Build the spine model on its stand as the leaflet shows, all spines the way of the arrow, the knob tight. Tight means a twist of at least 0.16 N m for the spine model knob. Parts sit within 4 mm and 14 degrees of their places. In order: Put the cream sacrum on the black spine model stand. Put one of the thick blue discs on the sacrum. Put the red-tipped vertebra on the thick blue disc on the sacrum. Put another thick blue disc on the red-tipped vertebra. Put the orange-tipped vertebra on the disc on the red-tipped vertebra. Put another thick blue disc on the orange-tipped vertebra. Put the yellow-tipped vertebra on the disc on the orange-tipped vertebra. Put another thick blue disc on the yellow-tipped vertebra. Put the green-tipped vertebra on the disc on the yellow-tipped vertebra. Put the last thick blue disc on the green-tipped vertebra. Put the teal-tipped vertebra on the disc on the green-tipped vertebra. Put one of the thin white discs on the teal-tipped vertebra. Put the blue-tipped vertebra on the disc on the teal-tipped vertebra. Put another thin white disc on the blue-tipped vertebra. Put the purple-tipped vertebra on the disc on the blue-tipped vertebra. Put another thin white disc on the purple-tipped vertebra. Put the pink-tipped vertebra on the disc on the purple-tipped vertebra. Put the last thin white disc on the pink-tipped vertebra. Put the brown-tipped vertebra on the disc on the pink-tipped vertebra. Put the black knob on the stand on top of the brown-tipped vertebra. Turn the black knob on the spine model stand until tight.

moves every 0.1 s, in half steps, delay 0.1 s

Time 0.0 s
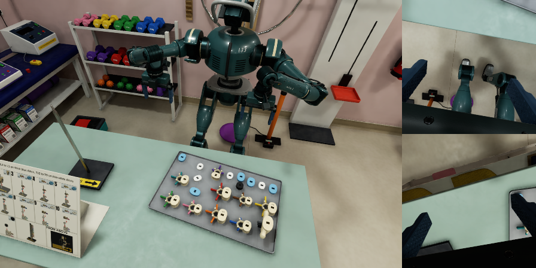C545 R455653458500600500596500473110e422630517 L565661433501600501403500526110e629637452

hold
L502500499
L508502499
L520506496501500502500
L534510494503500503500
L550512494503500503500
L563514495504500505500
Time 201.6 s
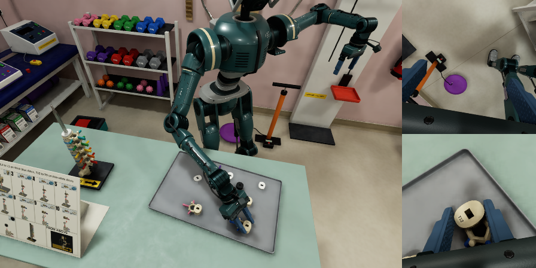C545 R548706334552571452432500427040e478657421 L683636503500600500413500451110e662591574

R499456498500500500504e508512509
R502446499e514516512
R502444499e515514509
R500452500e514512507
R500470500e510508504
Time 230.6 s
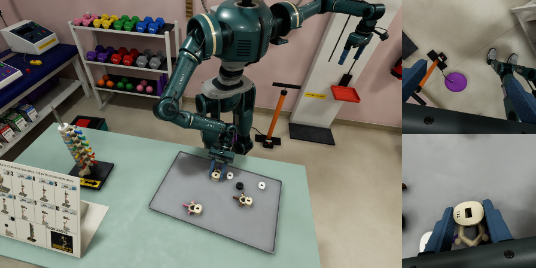C545 R521707389474570433406499535038e470633415 L683623503500600500413500451110e662578574

R502450499
R500444500
R500448500
R499458498
R499478498500500500500
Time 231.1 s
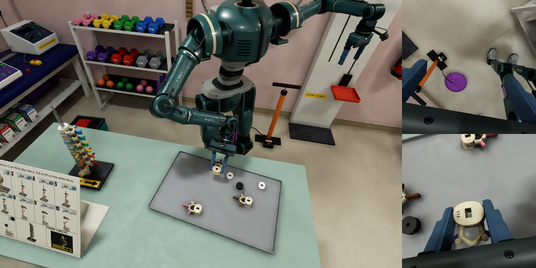C545 R521695389475570433406499535039e466628414 L683623503500600500413500451110e662578574

hold
R500500500
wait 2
R495498498
R485498491500504500500
R467496479500508500500
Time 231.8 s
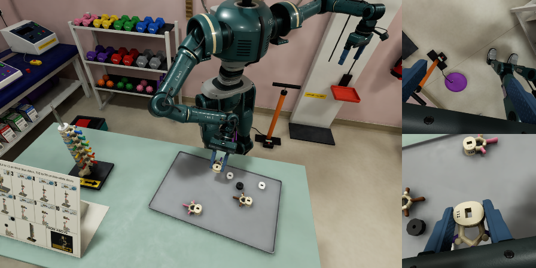C545 R520693389474570433406499535039e465626414 L684623503500600500413500451110e662578574

R450494469500512500500
R433490459500518500500
R414484452500522500500
R397476446500526500500
R379466445500530500500
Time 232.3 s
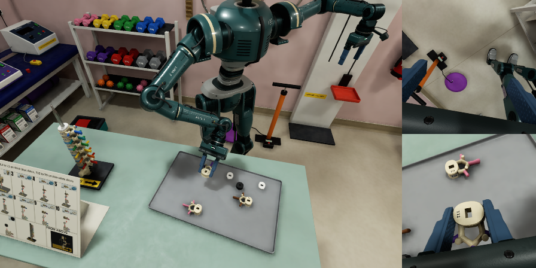C545 R506691380466570437412499547039e457620415 L683623503500600500413500451110e662578574

R364456447500536500500
R349444451500540500500
R336430457500544500500
R327416467500548500500
R320402481500552500500
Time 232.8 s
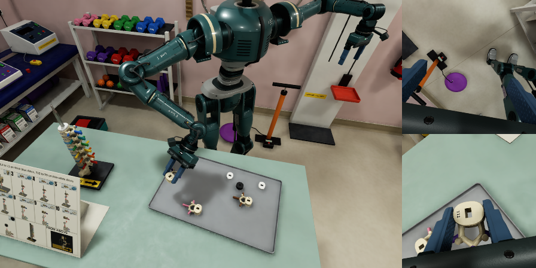C545 R469678367448570452432500573039e441600424 L683623503500600500413500451110e662578574

R316388497500554500500
R317374514499556503500
R321362533499558503500e470436573
R333354551500556500500e476448576
R349354568500552500500
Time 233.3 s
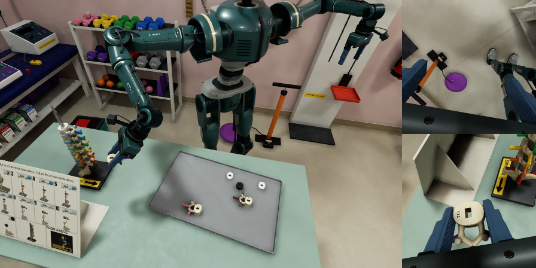C545 R417643370430570486480501598039e429576445 L684623503500600500413500451110e662578574

R372362576501546502500
R399378573501538502500
R427402564501528502500
R453430548500520500500
R473456529500512500500
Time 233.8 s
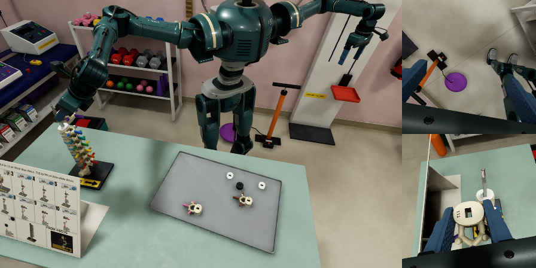C545 R389612389430571510515500599039e428567458 L683623503500600500413500451110e662578574

R488480512
hold
R500502500501500502500
hold
hold
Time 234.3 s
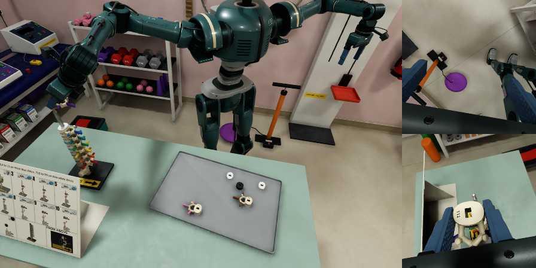C545 R387608392430570513519500598039e428566459 L683623503500600500413500451110e662578574

R491500504500498500500
R476500510500496500500
R463500516500496500500
R458502518500496500500
R469506513500496500500
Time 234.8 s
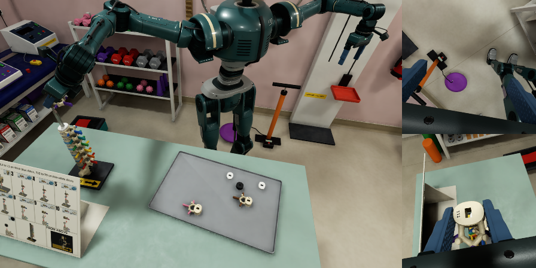C545 R381608394430570512516500599039e428565462 L683623503500600500413500451110e662578574

R485510506
R496512502
R500512500
R500514500
R500518500
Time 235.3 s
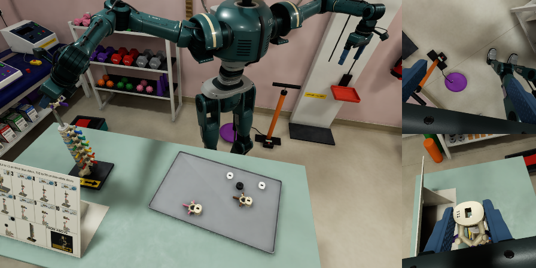C545 R378611395430570511515500599039e428566463 L683623503500600500413500451110e662578574

R502520499
R502524499
R500526500
R500526500
R500532500
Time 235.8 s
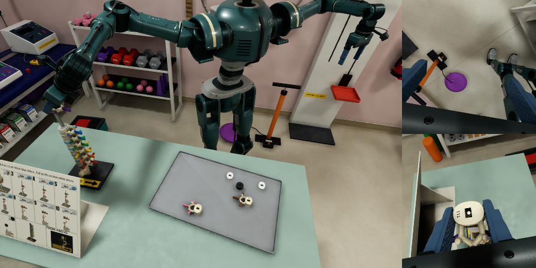C545 R378617395430570511515500599039e427567463 L683623503500600500413500451110e662578574

R500540500
R500554500
R500566500
R500560500
R500540500
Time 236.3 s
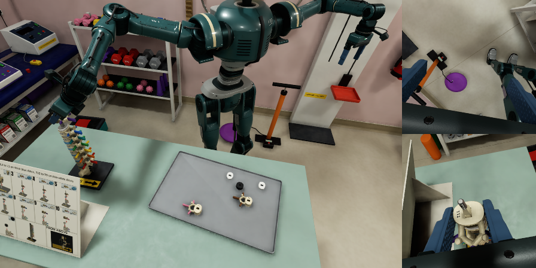C545 R378630395429570511515500599039e427569460 L683623503500600500413500451110e662578574

R502520499
R500508500
R500502500
hold
hold
R500502500499500498514
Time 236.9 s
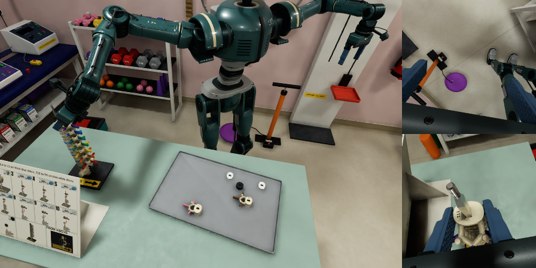C545 R378634395429570511515500599039e427570459 L684623503500600500413500451110e662578574

hold
R500500500500500500500
hold
R502496499
R511484500
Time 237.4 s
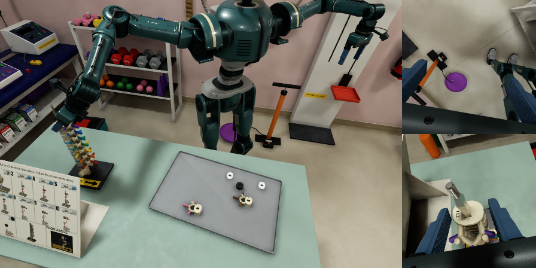C545 R378634395430570510515500599053e427570459 L683623503500600500413500451110e662578574

R525468502
R543446504500502500500
R558438499500500500500
R571460487500488500500
R579496475500474500500
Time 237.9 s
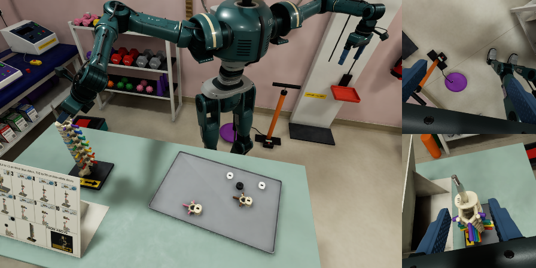C545 R391623394429570508512501599053e428566462 L684623503500600500413500451110e662578574

R585528466501462497500e499504503
R590546462501454497500e497510499
R596556459501448497500e498510494
R596556459500446496500e500506489
R597558463500446496500e500510485
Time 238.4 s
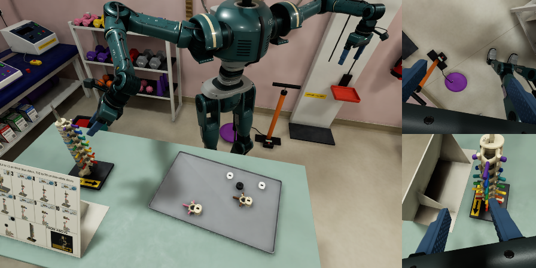C545 R414634384433572479470500596053e427568461 L683623503500600500413500451110e662578574

R598556465501446497500
R600556469501444497500
R600556470501444497500
R604556473501444497500
R605554477502442499500
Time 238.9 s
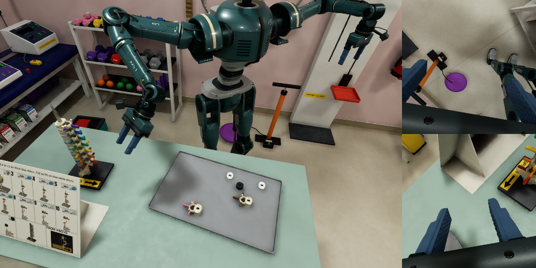C545 R441649375452573451428500569053e428571454 L683623503500600500413500451110e662578574

R603552482502442499500
R603552487501444497500
R602552489499444498500
R602550494500442500500
R601548498500442500500
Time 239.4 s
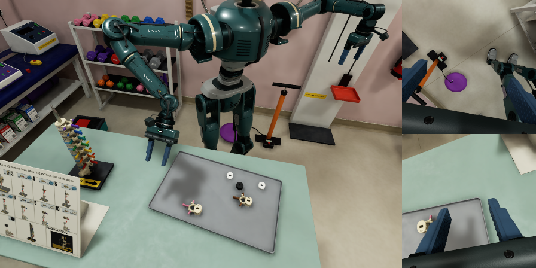C545 R468662371483573434403499524053e430577444 L683623503500600500413500451110e662578574

R601548503500442500500
R601546507499442498500
R601546512499444498500
R598544517499444498500
R598542521498444501500
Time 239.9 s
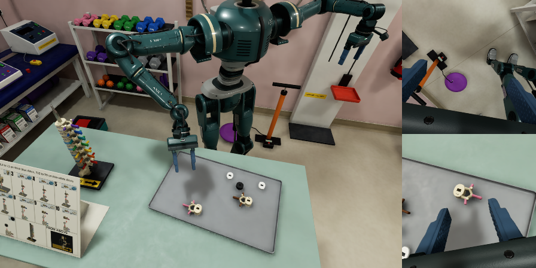C545 R492674373515573434403499478053e432584437 L683623503500600500413500451110e662578574

R598542526497442499500
R597542528499442498500
R595540536499442498500
R595538540499444498500
R592536543499446498500e531540465
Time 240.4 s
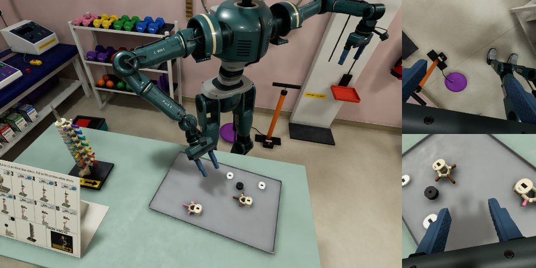C545 R520686382549573452431499428053e438598427 L683623503500600500413500451110e662578574

R585534542498448496500e535534464
R573528539498454496500
R559524536499462498500
R541514526499474498500
R524510516500484500500
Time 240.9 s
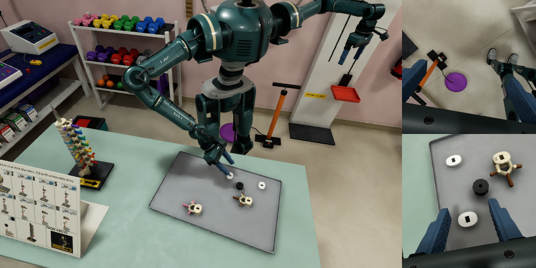C545 R538693391565571473462499407053e447605419 L683623503500600500413500451110e662578574

R510506509500492500500
hold
hold
hold
R500516500500502500500
R500532500
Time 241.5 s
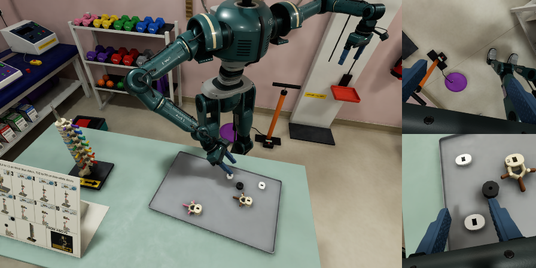C545 R539694392566571475465499406053e448606418 L683623503500600500413500451110e662578574

R500540500500502500500
R500540500500502500500
R500538500
R500534500
R500530500
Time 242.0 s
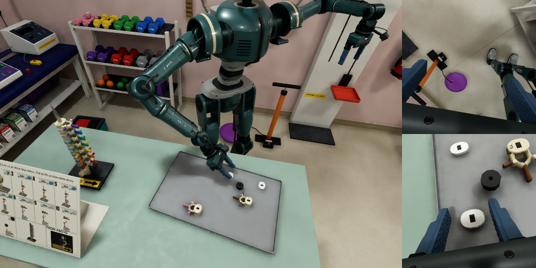C545 R539704392566571474464499407053e450615419 L683623503500600500413500451110e662578574

R500526500
R500516500
hold
hold
R500500500500500500495
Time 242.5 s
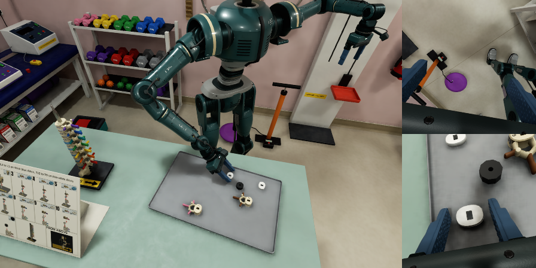C545 R539708392566571474464499407053e451618420 L683623503500600500413500451110e662578574

hold
R500500500500500500495
hold
R500500500500500500495
hold
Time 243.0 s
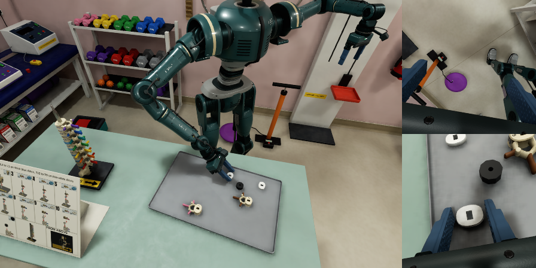C545 R539708392566571474464499407043e451618420 L683623503500600500413500451110e662578574

R500500500500500500495
hold
R500498500500500500495
R500480500
R500458500
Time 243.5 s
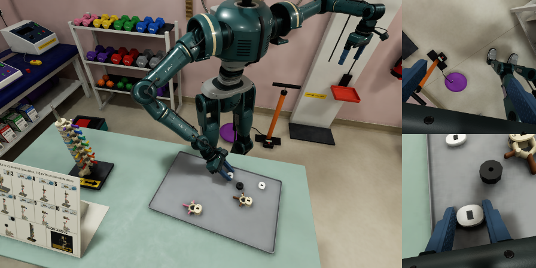C545 R539708392566571474464499407037e451618420 L683623503500600500413500451110e662578574

R500438500
R500426500
R499416498
R500412500
R500424500
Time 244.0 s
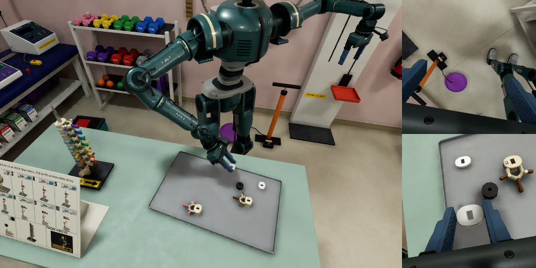C545 R539687392566571474464499407037e446601418 L683623503500600500413500451110e662578574

R502444499
R502470499
hold
hold
hold
R499500498500502500500
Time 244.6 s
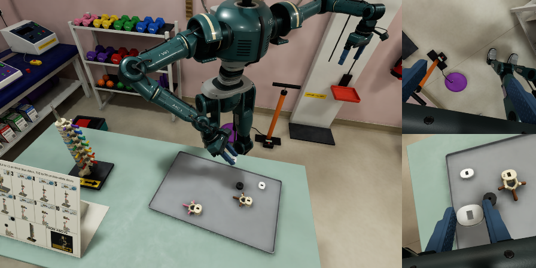C545 R539680392566571474464499407037e444596419 L683623503500600500413500451110e662578574

R493500488500506500500
R479500472500514500500
R464498450500522500500
R445496432500534500500
R425494415500544500500
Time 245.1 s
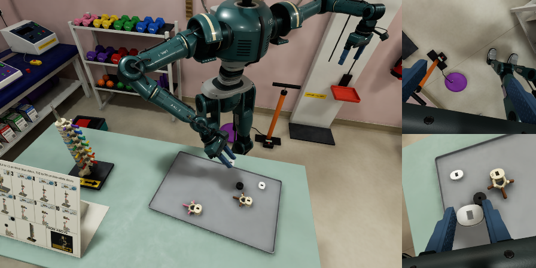C545 R534679384562571466453499412037e442596422 L683623503500600500413500451110e662578574

R393488396500560500500
R338472369500582500500
R269446355498610501500
R216420373499630503500
R206400421500632500500
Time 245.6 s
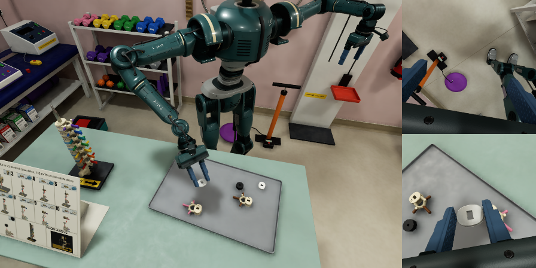C545 R490671353523570433406499467037e433588435 L683623503500600500413500451110e662578574

R219390472500626500500
R247388514501614502500
R282388545501606502500e485466552
R311388567501600502500e490468543
R340394583501592502500e494470537
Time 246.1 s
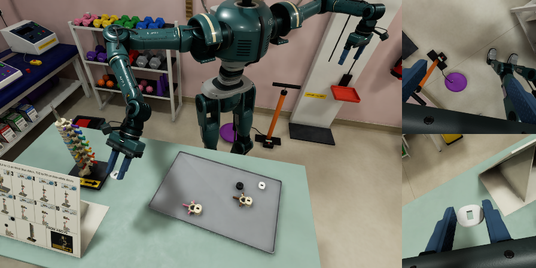C545 R429645352458570443419500559037e427581449 L683623503500600500413500451110e662578574

R366398594501584502500
R390404599503576501500
R413410598502570499500
R434420591502562499500
R454432580503552501500e503476512
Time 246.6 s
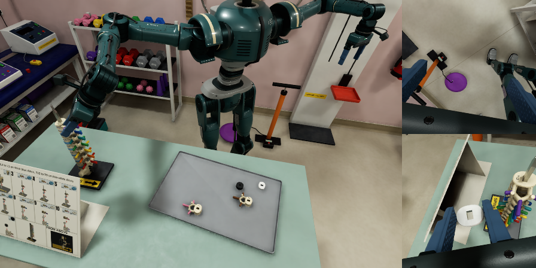C545 R394616378430571490487501599037e426573459 L683623503500600500413500451110e662578574

R467442571503544501500
R478454555500534500500
R486470539500522500500
R493486520502512499500
R498496505
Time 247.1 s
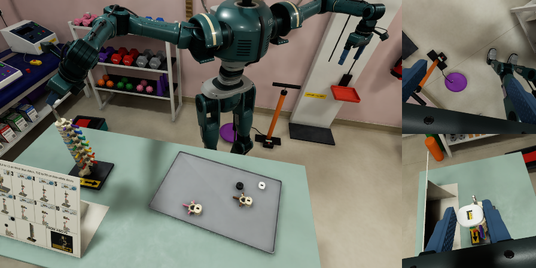C545 R387604393430571512518501598037e427569461 L683623503500600500413500451110e662578574

hold
hold
hold
R486508502
R470516506
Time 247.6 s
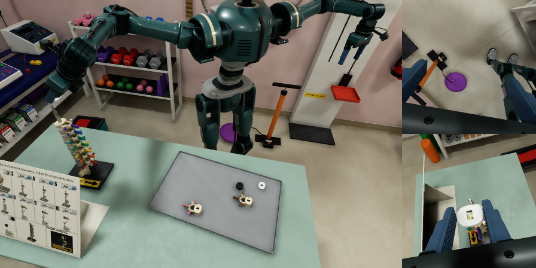C545 R386604394431571513519500598037e427569461 L684623503500600500413500451110e662578574

R460522508
R460522508498502501500
R474520505
R488516503
R498514501
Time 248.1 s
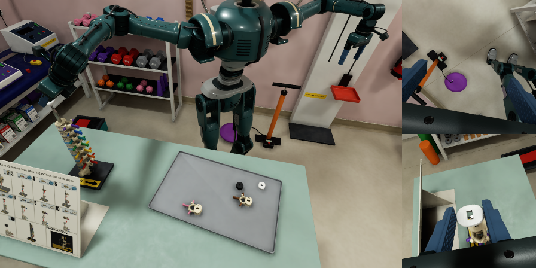C545 R378610395431571514520501598037e427570462 L683623503500600500413500451110e662578574

R500514500
R500518500
R500522500
R502524499
R502526499
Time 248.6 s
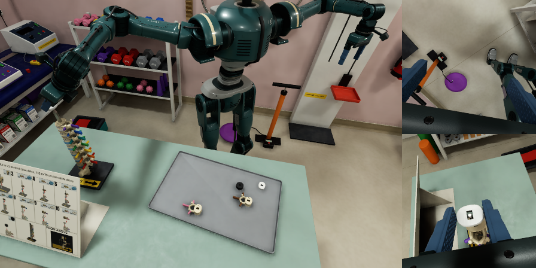C545 R378615395430571513520501598037e427571462 L683623503500600500413500451110e662578574

R500528500
R500530500
R500542500
R500552500
R499546498
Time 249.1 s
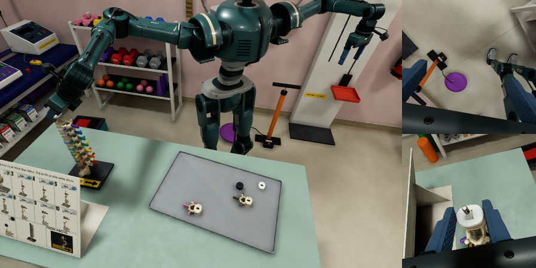C545 R378623395430571513520501598037e426572461 L683623503500600500413500451110e662578574

R500534500
R500518500
hold
hold
hold
R502504499502500499515
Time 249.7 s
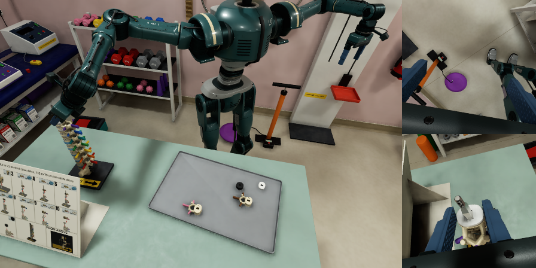C545 R378629395430570514520501598037e426573460 L684623503500600500413500451110e662578574

hold
hold
hold
R506488500
R517474499
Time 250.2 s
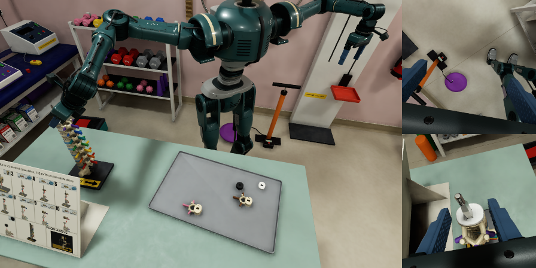C545 R378629395430570514520500598052e426573460 L683623503500600500413500451110e662578574

R534454499
R552436500500502500500
R565444494500494500500e500494511
R573478482499478498500e499498513
R577512472498462496500e498502516
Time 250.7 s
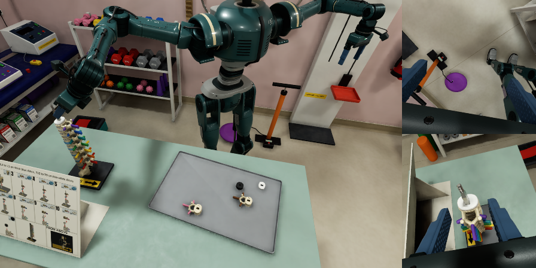C545 R391617394430571511516500599052e427571463 L684623503500600500413500451110e662578574

R577536467500450496500e497504519
R577548465500444496500e498500520
R572550465501442497500e499498518
R567546469502442499500
R563544469500442500500
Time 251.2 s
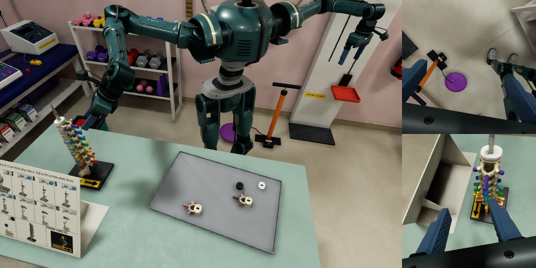C545 R410627385434572479470500595052e426570467 L683623503500600500413500451110e662578574

R559544471498442501500
R556542474498442501500
R554542475498442501500e499500518
R553540476496442502500e498504516
R553540476496442502500e498504512
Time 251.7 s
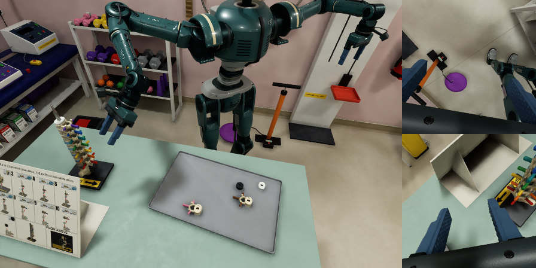C545 R425639377453571448426500567052e426570470 L684623503500600500413500451110e662578574

R553542477496440502500e499502507
R555542477494440502500e497508499
R556542478494442502500e497512493
R556544478496442500500e497514484
R558544478496442500500
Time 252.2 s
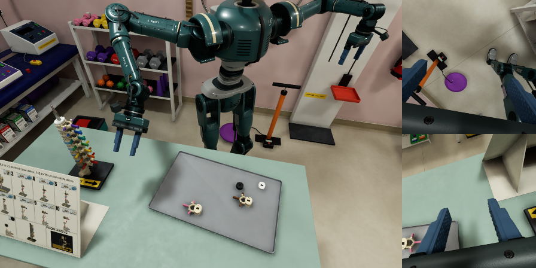C545 R440650371485568428402499519052e426572469 L683623503500600500413500451110e662578574

R562544478496442500500
R566548481496442500500
R569550479497442499500
R573552478499442498500
R579556477499442498500
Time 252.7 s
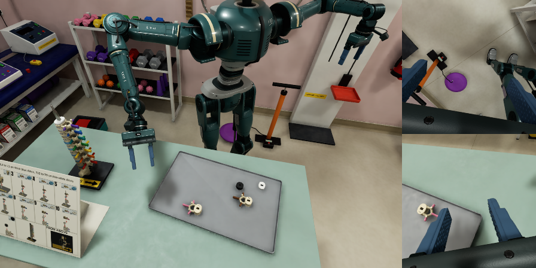C545 R457662365524566429406499467052e426579457 L683623503500600500413500451110e662578574

R588560476499442498500
R593562474500444500500
R594562471502448504500
R594562471503452503500
R595562473504456505500
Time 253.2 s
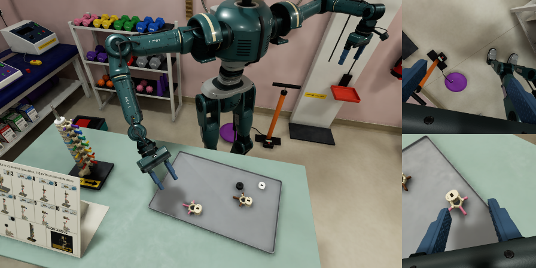C545 R480679358556566450434499425052e434590433 L683623503500600500413500451110e662578574

R589558475504462505500
R580552475502468506500
R565542479502476506500
R546528485502484506500
R525514492502490504500
